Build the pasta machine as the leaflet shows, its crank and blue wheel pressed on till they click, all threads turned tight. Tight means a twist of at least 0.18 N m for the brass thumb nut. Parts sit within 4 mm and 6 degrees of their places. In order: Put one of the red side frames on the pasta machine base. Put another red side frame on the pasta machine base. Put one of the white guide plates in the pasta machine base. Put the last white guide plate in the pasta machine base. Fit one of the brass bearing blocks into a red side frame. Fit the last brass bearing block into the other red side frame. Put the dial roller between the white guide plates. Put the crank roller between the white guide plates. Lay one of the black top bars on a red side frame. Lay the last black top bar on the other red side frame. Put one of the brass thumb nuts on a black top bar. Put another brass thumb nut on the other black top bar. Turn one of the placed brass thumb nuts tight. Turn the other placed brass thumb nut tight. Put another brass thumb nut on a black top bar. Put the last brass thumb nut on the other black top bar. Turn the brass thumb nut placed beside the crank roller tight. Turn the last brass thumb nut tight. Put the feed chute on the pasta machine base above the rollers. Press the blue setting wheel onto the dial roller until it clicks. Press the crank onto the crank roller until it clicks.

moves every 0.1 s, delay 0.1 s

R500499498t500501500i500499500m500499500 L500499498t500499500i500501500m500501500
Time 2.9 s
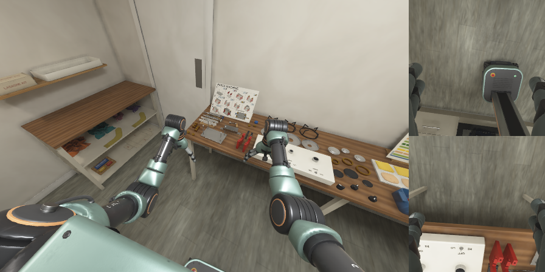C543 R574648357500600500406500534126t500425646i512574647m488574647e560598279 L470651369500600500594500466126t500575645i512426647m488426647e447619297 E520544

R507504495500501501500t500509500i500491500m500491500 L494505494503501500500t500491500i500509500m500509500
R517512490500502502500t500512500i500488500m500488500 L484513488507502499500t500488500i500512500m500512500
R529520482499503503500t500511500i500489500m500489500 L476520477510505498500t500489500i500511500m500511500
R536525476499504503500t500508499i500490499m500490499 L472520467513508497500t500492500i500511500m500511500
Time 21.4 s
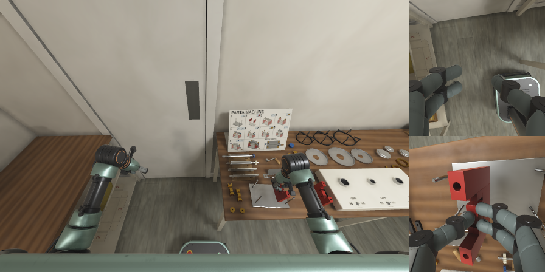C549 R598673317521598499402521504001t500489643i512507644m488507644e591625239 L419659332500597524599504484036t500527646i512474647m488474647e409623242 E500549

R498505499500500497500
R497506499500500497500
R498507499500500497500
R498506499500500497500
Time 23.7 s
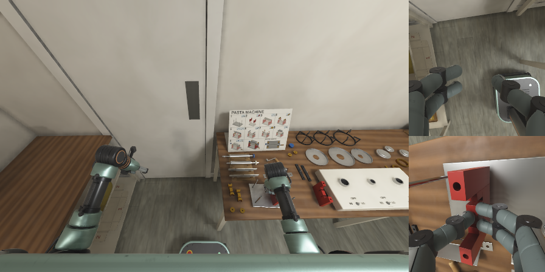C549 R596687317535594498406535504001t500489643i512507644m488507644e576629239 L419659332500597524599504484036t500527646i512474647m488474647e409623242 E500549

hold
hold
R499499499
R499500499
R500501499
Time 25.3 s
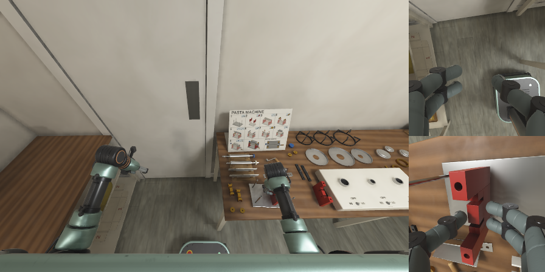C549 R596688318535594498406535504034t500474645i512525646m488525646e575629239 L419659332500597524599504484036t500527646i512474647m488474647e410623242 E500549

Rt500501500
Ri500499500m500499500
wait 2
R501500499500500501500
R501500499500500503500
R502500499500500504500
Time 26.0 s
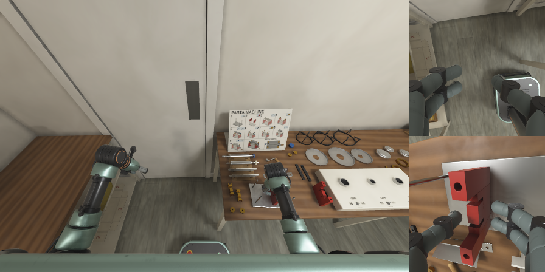C549 R596689317534594498406534504036t500473645i512526647m488526647e577629239 L419659332500597524599504484036t500527646i512474647m488474647e410623242 E500549

R502500499501500505500
R502500499501500505500
R501500499500500506500
R501501499500500506500
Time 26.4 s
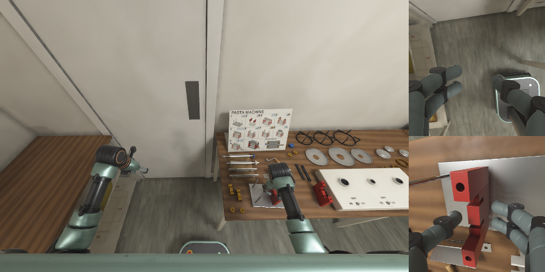C549 R596689318527596499404527504036t500473645i512526647m488526647e581628239 L419659332500597524599504484036t500527646i512474647m488474647e409623242 E500549

R502501499500500506500
R502501499501500505500
R502500499501500506500
R502501499500500506500
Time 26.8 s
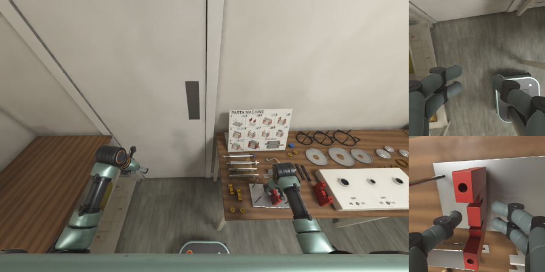C549 R597690318518598499402518504036t500473645i512526647m488526647e586627238 L419659332500597524599504484036t500527646i512474647m488474647e410623242 E500549

R502501499500500506500
R502501499500500505500
R502500499501500505500
R502500499501500506500
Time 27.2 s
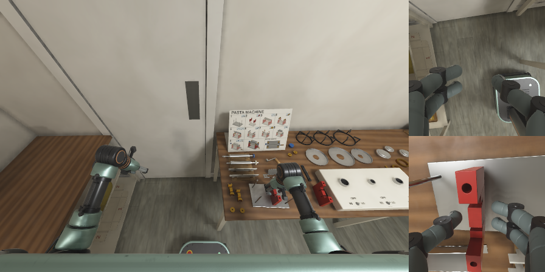C549 R597690318511599499401511504036t500473645i512526647m488526647e590625239 L419659332500597524599504484036t500527646i512474647m488474647e409623242 E500549

R502500499500500506500
R502501499500500505500
R501501499500500504500
hold
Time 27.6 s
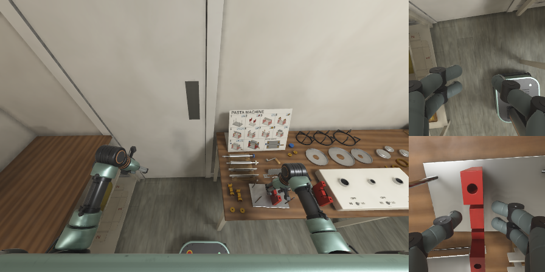C549 R598691318504600500400504504036t500473645i512526647m488526647e594623239 L419659332500597524599504484036t500527646i512474647m488474647e409623242 E500549

R500499499501500502500
R500499499
R501500499500500502500
hold
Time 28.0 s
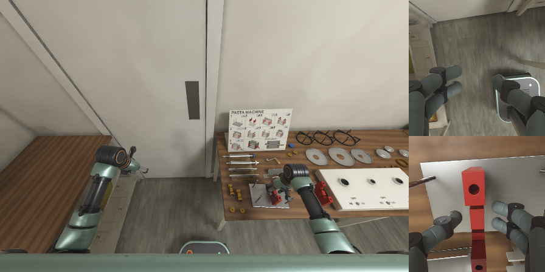C549 R598691318501600500400501504036t500473645i512526647m488526647e595623238 L419659332500597524599504484036t500527646i512474647m488474647e409623242 E500549

R500499499
hold
hold
Rt500504500i500496500m500496500
Rt500505500i500495500m500495500
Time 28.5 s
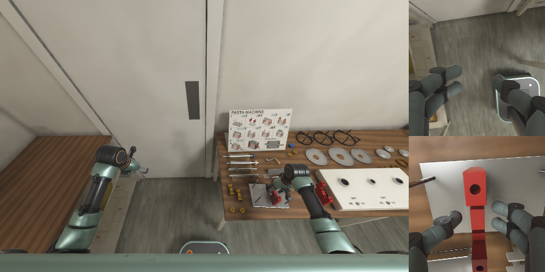C549 R598691318500600500400500504034t500474645i512525647m488525646e596623239 L419659332500597524599504484036t500527646i512474647m488474647e409623242 E500549

Rt500505500i500495500
Rt500505500i500495500m500495500
Rt500505500i500495500m500495500
Rt500505500i500495500m500495500
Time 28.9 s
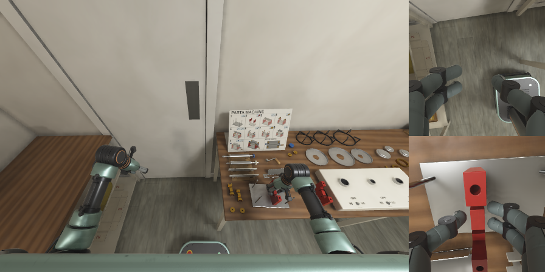C549 R598691318500600500400500504022t500480645i512519647m488519647e595623239 L419659332500597524599504484036t500527646i512474647m488474647e409623242 E500549

Rt500505500i500495500m500495500
Rt500505500i500495500m500495500
Rt500505500i500495500m500495500
Rt500501500i500499500m500499500
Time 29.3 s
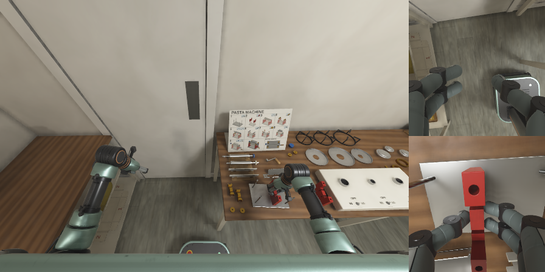C549 R598691318500600500400500504013t500485646i512515647m488515647e596623239 L419659332500597524599504484036t500527646i512474647m488474647e410623242 E500549

Rt500513494i500489496m500490496
Rt500526485i500479490m500480490
Rt500533478i500472485m500473485
Rt500532479m500474486
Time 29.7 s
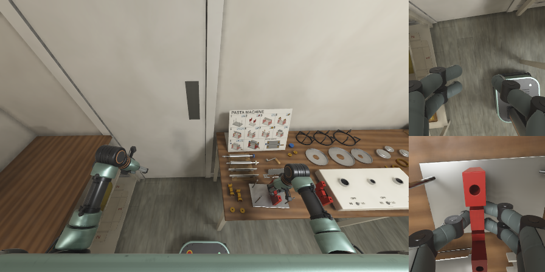C549 R598691317500600500400500504009t500487644i512514646m488514646e595623238 L419659332500597524599504484036t500527646i512474647m488474647e409623242 E500549

Rt500532480m500473487
Rm500473486
hold
R500496499
R500486499
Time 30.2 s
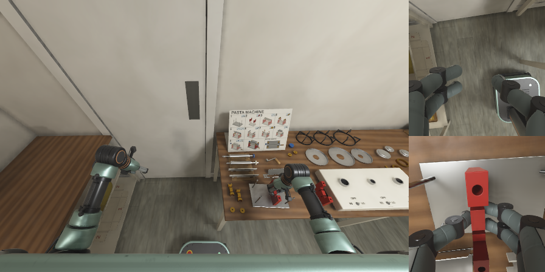C549 R598691317500600500400500504009t500488644i512514646m488514646e596623238 L419659332500597524599504484036t500527646i512474647m488474647e409623242 E500549

R501473499
R508458498501500500500
R515447496502501500500
R521446492
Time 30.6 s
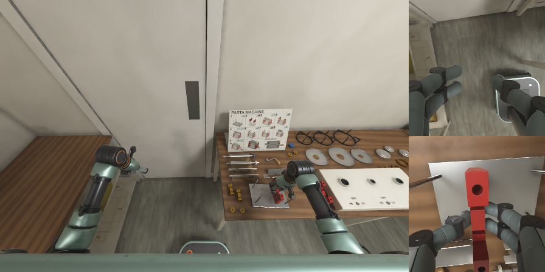C549 R601676317500600501400500504009t500488644i512514646m488514646e606617236 L419659332500597524599504484036t500527646i512474647m488474647e410623242 E500549

R521454487500499501500
R517467486
R511482488498499501500
R505492492
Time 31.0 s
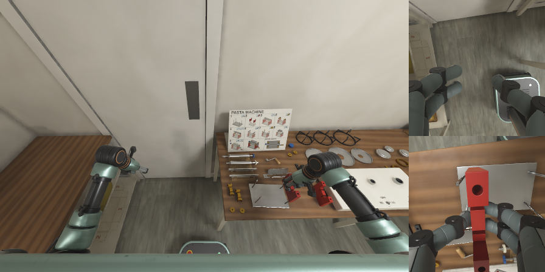C549 R607663313499600501400499503009t500488644i512514646m488514646e622602234 L419659332500597524599504484036t500527646i512474647m488474647e409623242 E500549

hold
R499498499
hold
R501499500
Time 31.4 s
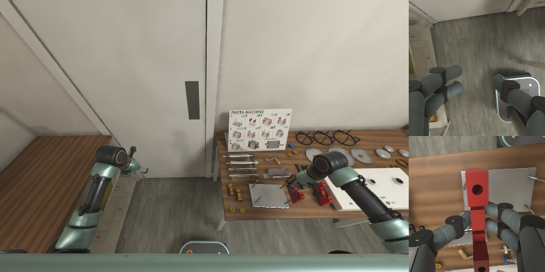C549 R609662312499600500400499503009t500488644i512514646m488514646e624600233 L419659332500597524599504484036t500527646i512474647m488474647e409623242 E500549

R508500505500500502500
R514501511501501503500
R514503512501501503500
R510505508500500502500t500531481i500472485
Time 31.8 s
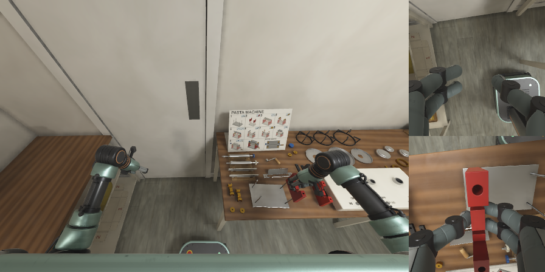C549 R613663315495600500400495504009t500488644i512514646m488514646e623600236 L419659332500597524599504484036t500527646i512474647m488474647e409623242 E500549

R505503504500500501500
hold
hold
hold
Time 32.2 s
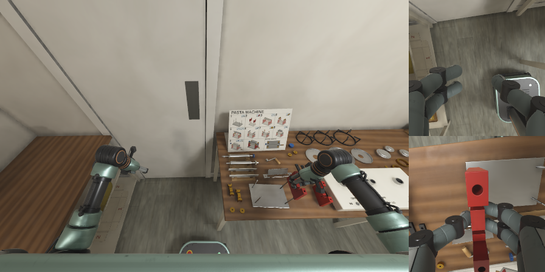C549 R614664317494600500400494504009t500488644i512514646m488514646e623601237 L419659332500597524599504484036t500527646i512474647m488474647e409623242 E500549

hold
hold
R499498499
R498498499
hold
